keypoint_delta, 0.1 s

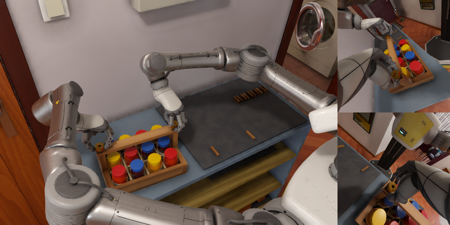R 30 768 781, 0 100 0, 61 0 -79, 38, tips 14 24 134, 26 78 135, 7 78 135, -11 44 71. L -223 768 667, 0 100 0, -86 0 -51, 26, tips 15 -29 134, 26 -71 135, 7 -71 135, -11 -43 71. Base. Camera 944, 1 68 74, 100 -2 0

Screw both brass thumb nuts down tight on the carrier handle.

R500500500503500497497500504t500500499m500500500r500500500 L501500500512500509485501491t500501500i499500500m501500500r500500500 B500500500
